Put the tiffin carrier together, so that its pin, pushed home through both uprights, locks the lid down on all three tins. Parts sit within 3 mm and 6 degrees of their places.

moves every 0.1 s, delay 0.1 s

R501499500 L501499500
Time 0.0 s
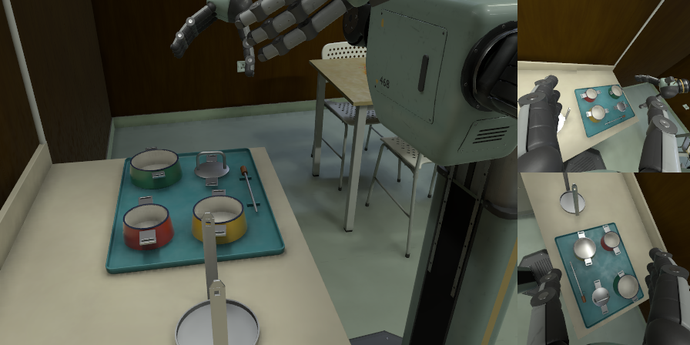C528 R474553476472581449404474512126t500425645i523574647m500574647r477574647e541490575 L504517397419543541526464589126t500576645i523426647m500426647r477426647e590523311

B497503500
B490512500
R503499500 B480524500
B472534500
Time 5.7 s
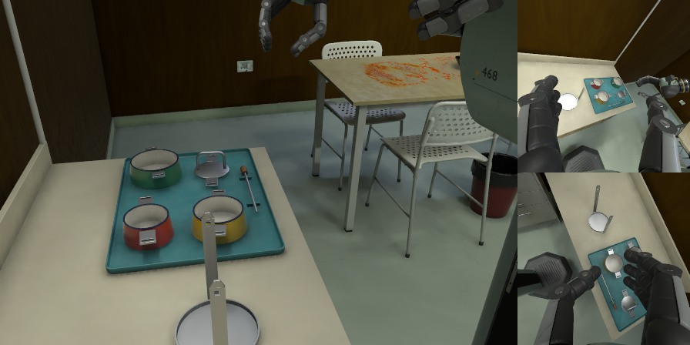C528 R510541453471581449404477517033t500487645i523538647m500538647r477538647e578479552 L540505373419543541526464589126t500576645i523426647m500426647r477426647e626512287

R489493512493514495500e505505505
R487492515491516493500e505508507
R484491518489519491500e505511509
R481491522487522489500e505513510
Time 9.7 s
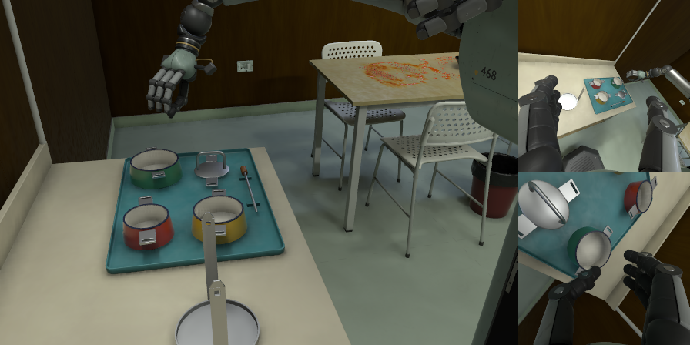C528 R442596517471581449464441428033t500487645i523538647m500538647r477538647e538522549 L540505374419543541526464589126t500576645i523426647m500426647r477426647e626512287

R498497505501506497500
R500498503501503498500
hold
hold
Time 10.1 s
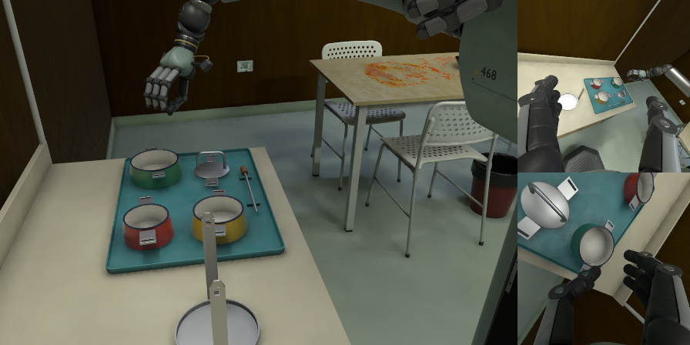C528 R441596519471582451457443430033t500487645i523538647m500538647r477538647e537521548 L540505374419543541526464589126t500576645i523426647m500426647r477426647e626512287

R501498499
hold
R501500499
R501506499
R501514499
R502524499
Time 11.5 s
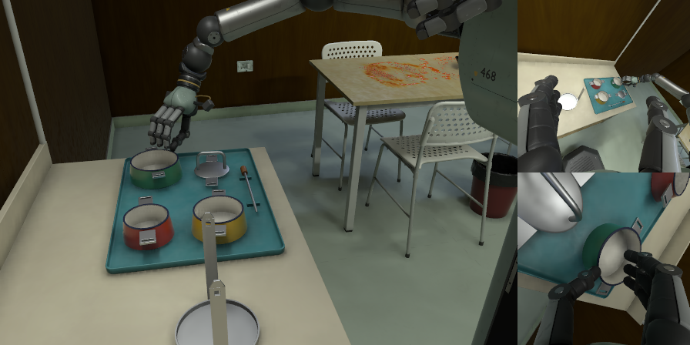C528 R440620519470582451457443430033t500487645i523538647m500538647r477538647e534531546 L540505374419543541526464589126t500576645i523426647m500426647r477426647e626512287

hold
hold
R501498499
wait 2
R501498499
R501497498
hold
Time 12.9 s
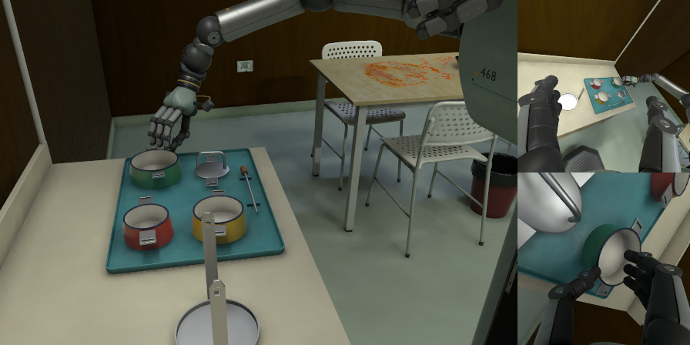C528 R440620518470582451457443430033t500487645i523538647m500538647r477538647e534531546 L540505374419543541526464589126t500576645i523426647m500426647r477426647e626512287

R500498505500501501500
R500500506
R501501505
R501501503
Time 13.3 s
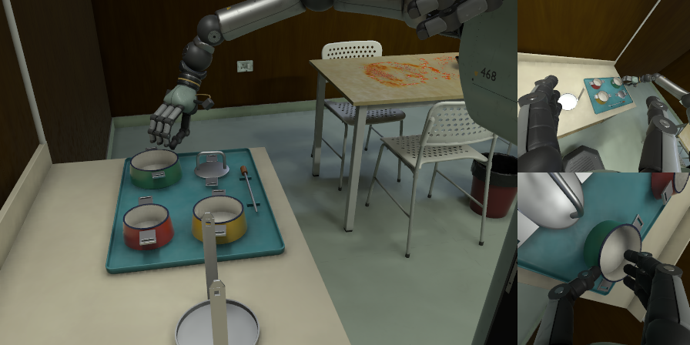C528 R440619520469582451457442431033t500487645i523538647m500538647r477538647e535531546 L540505374419543541526464589126t500576645i523426647m500426647r477426647e626512287

R501501501
hold
hold
hold
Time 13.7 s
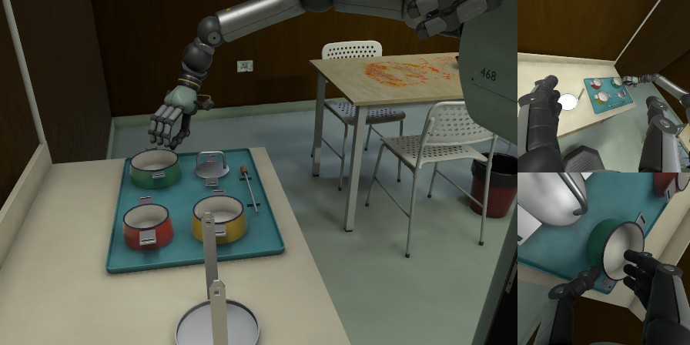C528 R440620521469582451457442431033t500487645i523538647m500538647r477538647e535531546 L540505374419543541526464589126t500576645i523426647m500426647r477426647e626512287

hold
hold
R502499500
hold
R501499500
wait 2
R502502500
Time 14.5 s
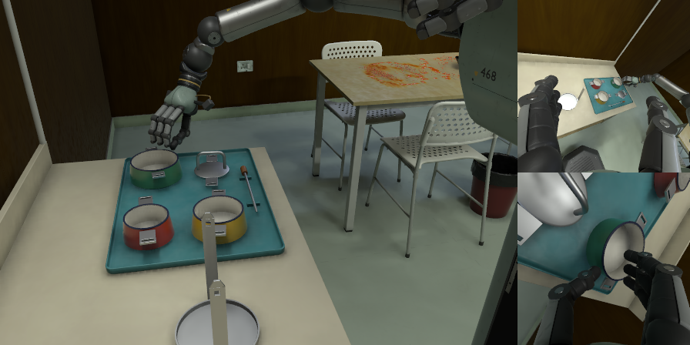C528 R440620522469582451457442431033t500487645i523538647m500538647r477538647e535531546 L540505374419543541526464589126t500576645i523426647m500426647r477426647e626512287

R502505501
R502510501
R501515501
R501518500500501500500
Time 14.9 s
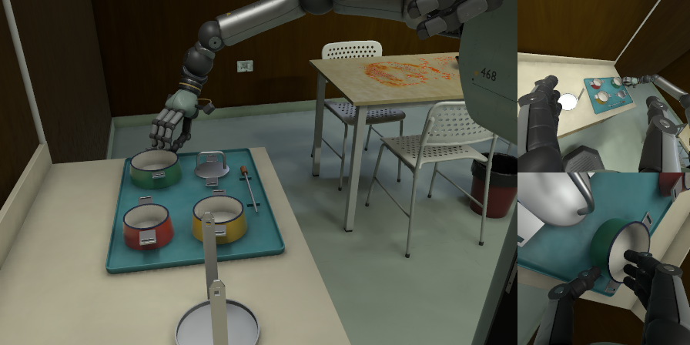C528 R440624522469582451457443430033t500487645i523538647m500538647r477538647e534533546 L540505374419543541526464589126t500576645i523426647m500426647r477426647e626512287

R501518499
R501514499
R501510499
hold
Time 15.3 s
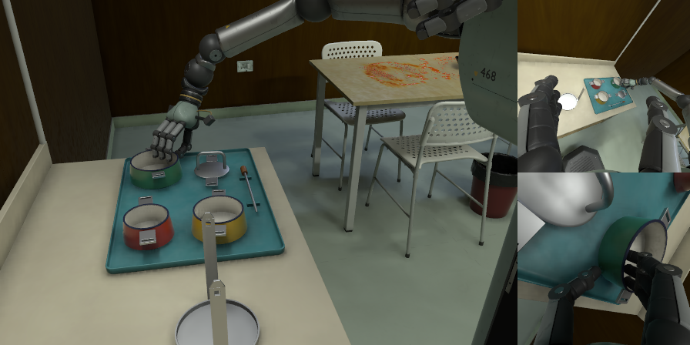C528 R440631522469582452456443431033t500487645i523538647m500538647r477538647e533537544 L540505374419543541526464589126t500576645i523426647m500426647r477426647e626512287

R502501500
R502500500t500498501
Rt500497502
Ri500493500m500493500r500493500
Rt500498501i500497501m500497501r500497501
Rt500509497i500492499m500492499r500492499
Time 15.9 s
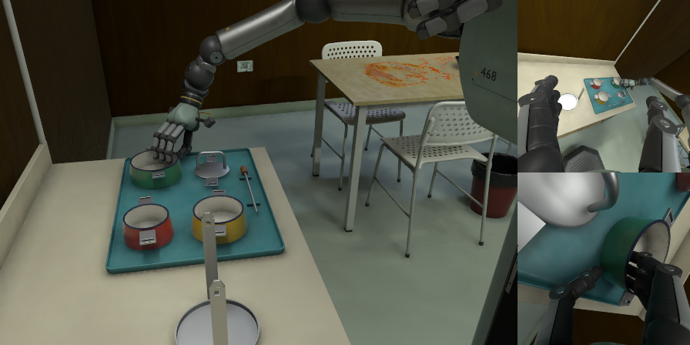C528 R440632522469582452456443431031t500488644i523537647m500537647r477537647e533537544 L540505374419543541526464589126t500576645i523426647m500426647r477426647e626512287

Rt500514493i500492499m500492499r500492499
Ri500492499m500492499r500492499
Ri500493499m500493499r500492498
Rt500507496i500493499m500493499r500492498
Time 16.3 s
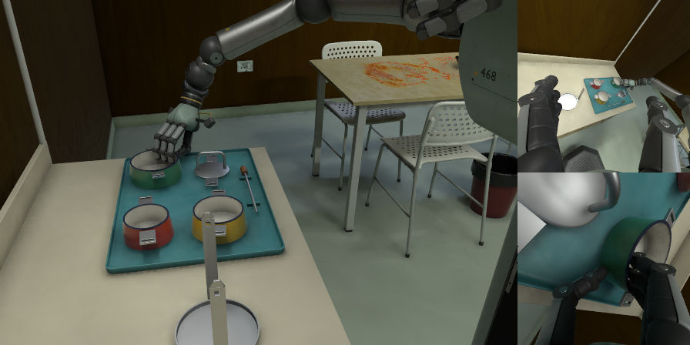C528 R440632522469582452456443431013t500498641i523528646m500528646r477530646e533537544 L540505374419543541526464589126t500576645i523426647m500426647r477426647e626512287

Rt500506496i500493499m500493499
Rt500506496i500493499m500494499
Rm500494500r499496500
Rm500494500r499496500
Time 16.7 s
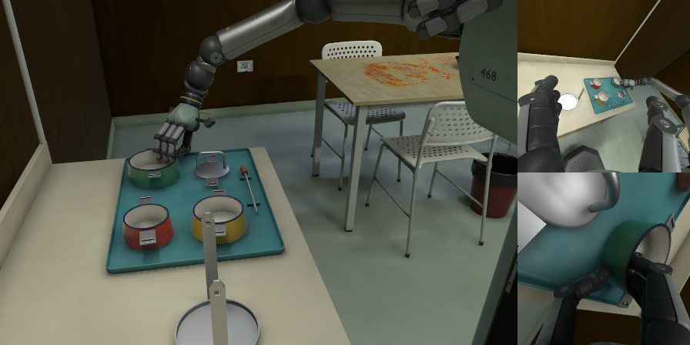C528 R440632522469582452456443431002t500500639i523525646m500520645r477527645e533537544 L540505374419543541526464589126t500576645i523426647m500426647r477426647e626512287

Rt500504498i500495499m500494499r499497500
hold
hold
R501497499
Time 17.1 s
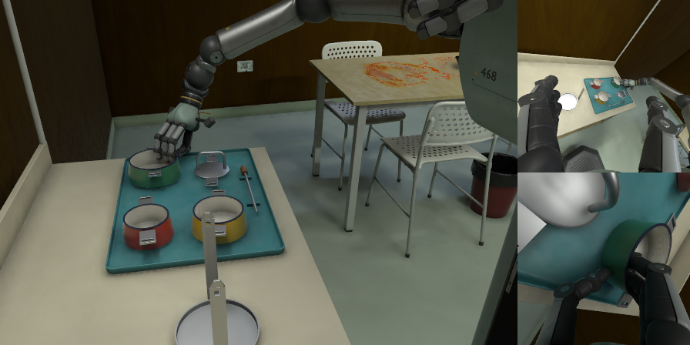C528 R440632522469582452456443431000t500500639i523524646m500518645r477526646e533537544 L540505374419543541526464589126t500576645i523426647m500426647r477426647e626512287

R501493499
R501485499
R501475499500500501500
R504466495t500505497
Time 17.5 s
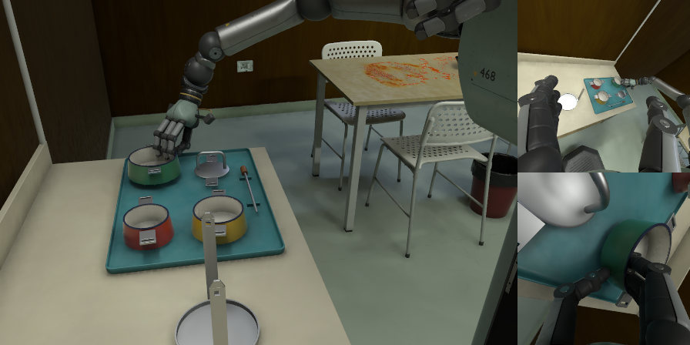C528 R440628522469582452456443430000t500500639i523523646m500517645r477526646e533536545 L540505374419543541526464589126t500576645i523426647m500426647r477426647e626512287

R507462488
R511464479e511482510
R515468469500500500500
R518472461501500500500
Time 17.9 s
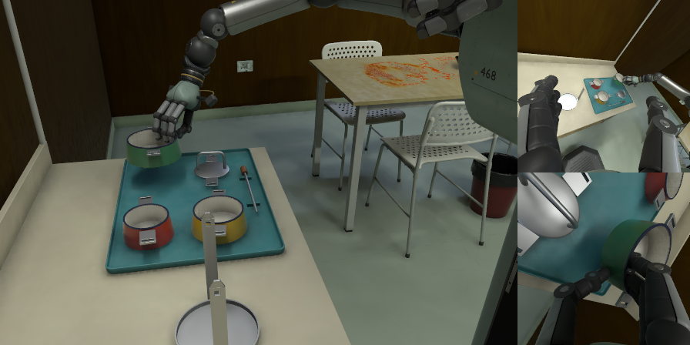C528 R443614515469582452456443431000t500500639i523523646m500517645r477526646e538529549 L540505374419543541526464589126t500576645i523426647m500426647r477426647e626512287

R520475456
R521477453500500501500
R522479453500501501500
R522479453
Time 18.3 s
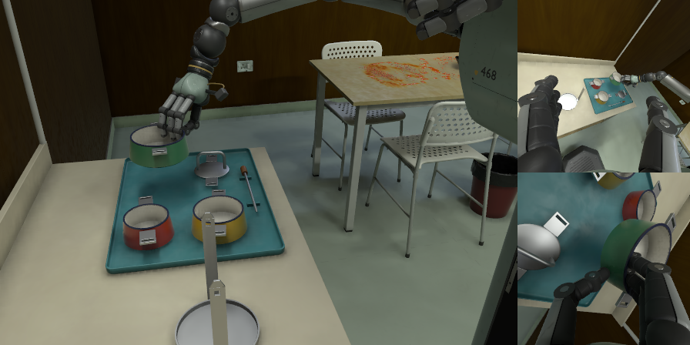C528 R451605496468583454455444430000t500500639i523523646m500517645r477526646e542526553 L540505374419543541526464589126t500576645i523426647m500426647r477426647e626512287

R521479454e497492497
R521480452
R521480452
R521481453499501501500
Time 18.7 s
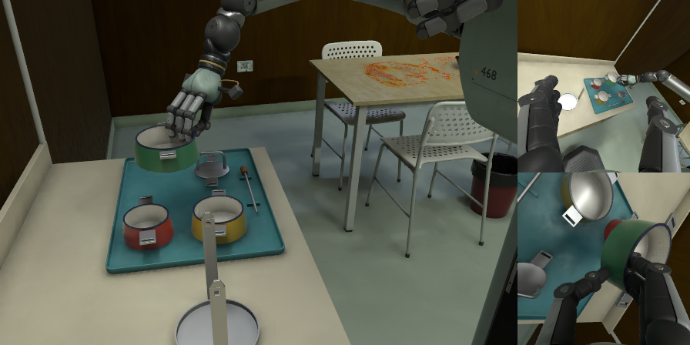C528 R460597475468583454455444431000t500500639i523523646m500517645r477526646e542523552 L540505374419543541526464589126t500576645i523426647m500426647r477426647e626512287

R521482453
R522483452e483487482
R523484452
R523485452500501500500
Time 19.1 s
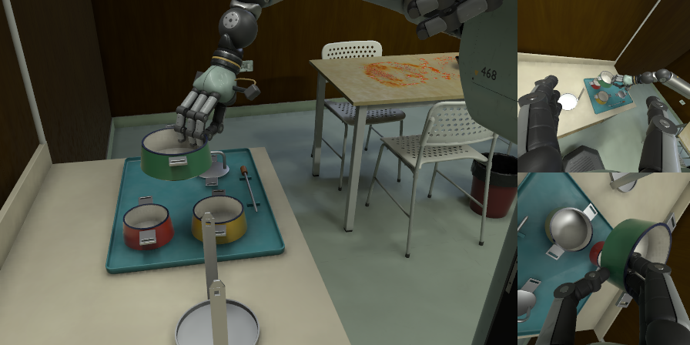C528 R468589454468582454454443432000t500500639i523523646m500517645r477526646e536519547 L540505374419543541526464589126t500576645i523426647m500426647r477426647e626512287

R524486452
R523487452e479485470
R523489452499501501500e479483465
R521490452
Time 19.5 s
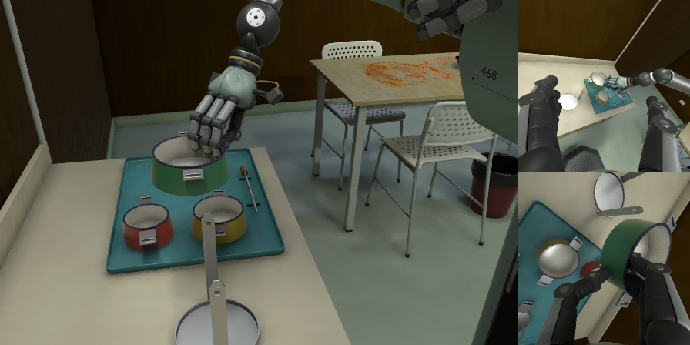C528 R478584432467583455453444432000t500500639i523523646m500517645r477526646e528513535 L540505373419543541526464589126t500576645i523426647m500426647r477426647e626512287

R521492451
R520493450
R520495452e484487451
R518497457499501500500e487491454
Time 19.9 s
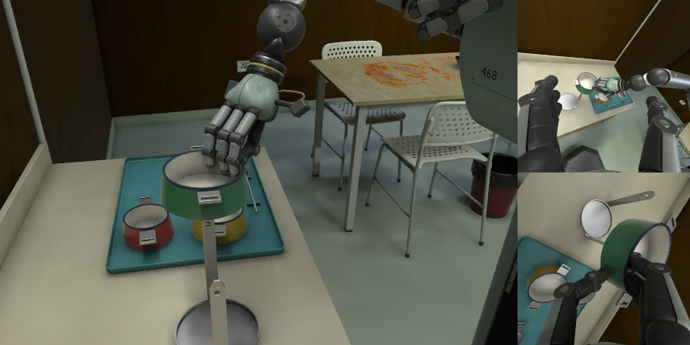C528 R487581411467583455452444432000t500500639i523523646m500517645r477526646e519508517 L540505373419543541526464589126t500576645i523426647m500426647r477426647e626512287

R515499465e491494461
R510502478e494499473
R506503488499500501500e496502484
R503503496e498503493
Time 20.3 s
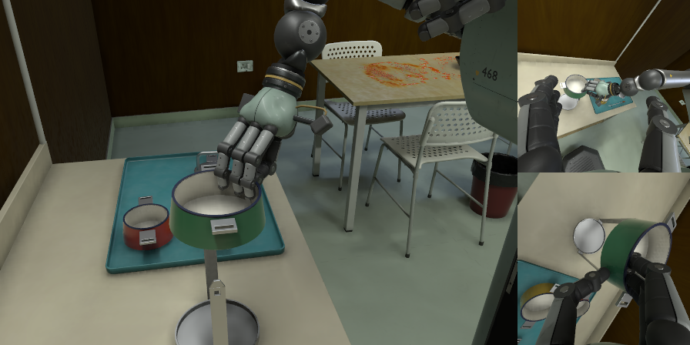C528 R492582397467583456451444433000t500500639i523523646m500517645r477526646e515504501 L541505373419542541526464589126t500576645i523426647m500426647r477426647e626512287

Re499504498
R500500502
R501499502
hold
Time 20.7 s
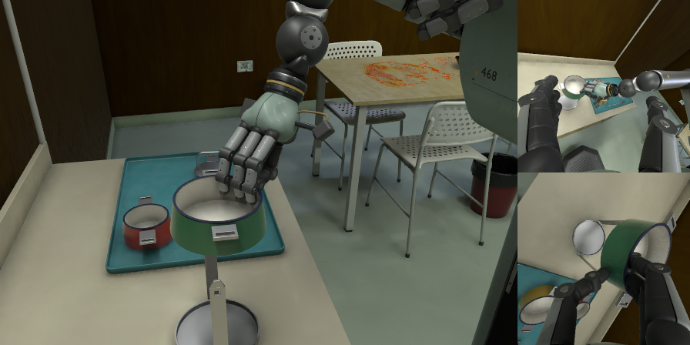C528 R492583396466583455451444433000t500500639i523523646m500517645r477526646e514505499 L540505373419543541526464589126t500576645i523426647m500426647r477426647e626512287

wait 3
R500499502
R500499503
hold
hold
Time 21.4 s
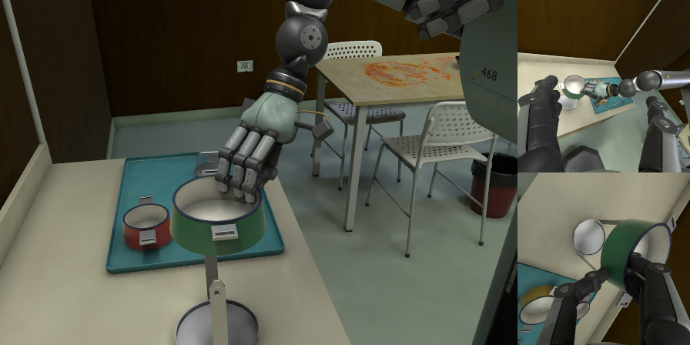C528 R492583396466583455451444433000t500500639i523523646m500517645r477526646e514505500 L540505373419543541526464589126t500576645i523426647m500426647r477426647e626512287

hold
R499499498500501499500
R496501495
R495509494499501499500
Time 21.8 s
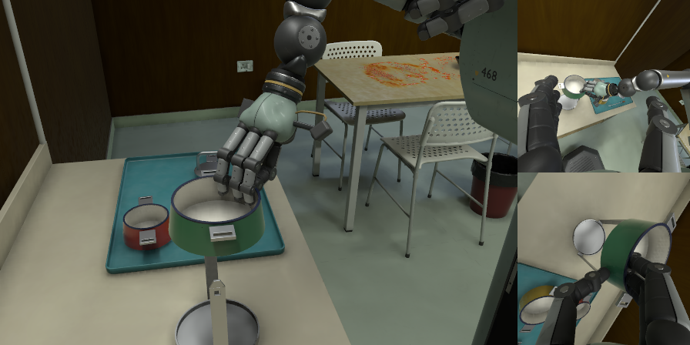C528 R491583396467583456450445433000t500500639i523523646m500517645r477526646e514505499 L540505373419543541526464589126t500576645i523426647m500426647r477426647e626512287

R496518496499501498500
R499524498499500499500
R500524500
R501518502e497511498
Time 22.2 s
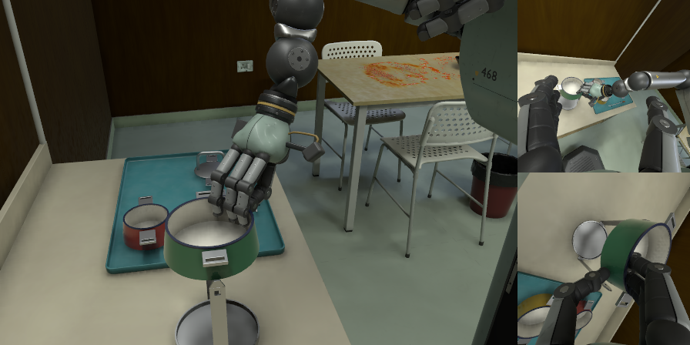C528 R489592394468584456449446433000t500500639i523523646m500517645r477526646e512510496 L540505373419543541526464589126t500576645i523426647m500426647r477426647e626512287

R502511501e499504498
R502505501e499504498
Re499504500
R500498501499500500500
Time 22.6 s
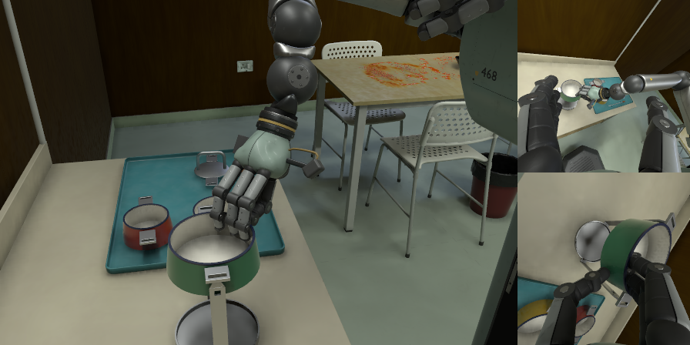C528 R490597394468584456449446433000t500500639i523523646m500517645r477526646e512513495 L541505373419542541526464589126t500576645i523426647m500426647r477426647e626512287

hold
hold
hold
R501499502
R501500502
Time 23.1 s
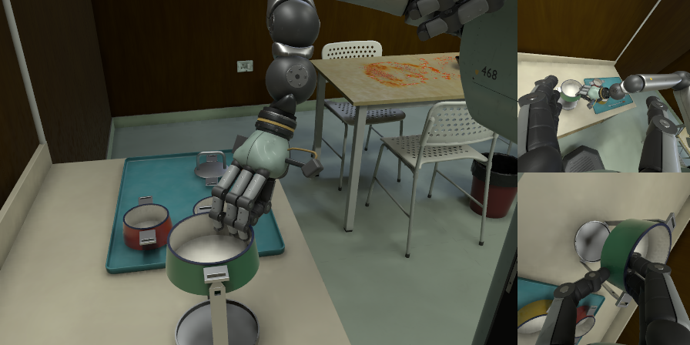C528 R489597394468584456449446433000t500500639i523523646m500517645r477526646e511513496 L540505373419543541526464589126t500576645i523426647m500426647r477426647e626512287

R501503502
R501504502499501501500
R501505502
R502504501
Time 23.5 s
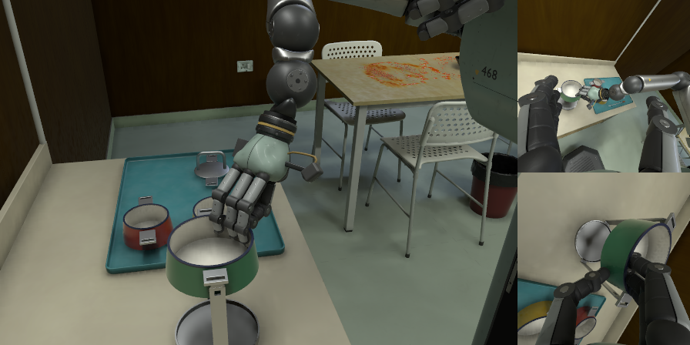C528 R489599394468584456449445434000t500500639i523523646m500517645r477526646e511515496 L540505373419543541526464589126t500576645i523426647m500426647r477426647e626512287

hold
R501499501
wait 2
R501501501499499500500
R501506501
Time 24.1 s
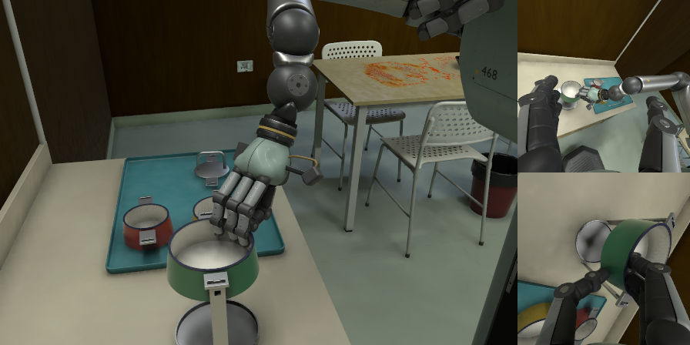C528 R489600394467584456449445434000t500500639i523523646m500517645r477526646e511516496 L540505373419543541526464589126t500576645i523426647m500426647r477426647e626512287

R501515502
R500523501e498512497
R501531501
R501534500
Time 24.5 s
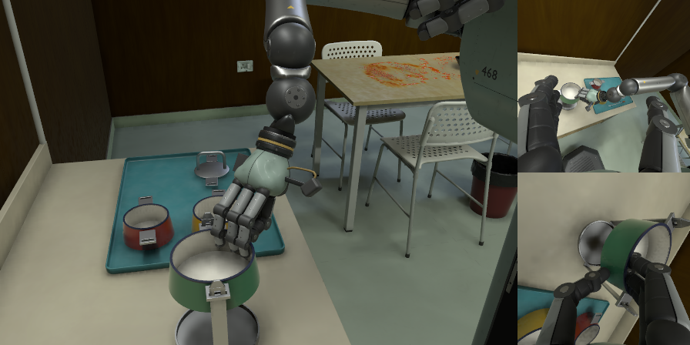C528 R489607394468584455449445434000t500500639i523523646m500517645r477526646e510519495 L540505373419543541526464589126t500576645i523426647m500426647r477426647e626512287

R502537501
R501536501499500500500
R501531501e499519496
R501524500
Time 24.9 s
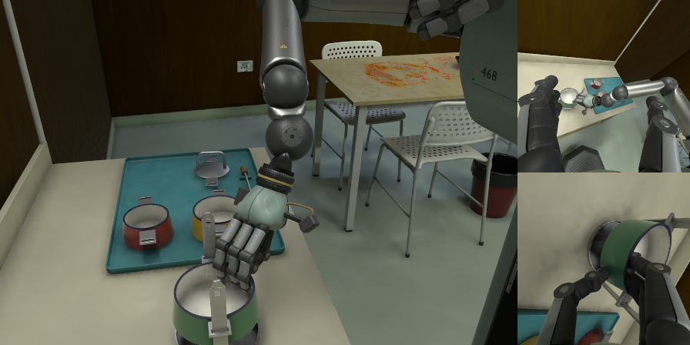C528 R489623394468584456449445434000t500500639i523523646m500517645r477526646e509530494 L540505373419543541526464589126t500576645i523426647m500426647r477426647e626512287

R501514500
R501507501
R501501501
hold
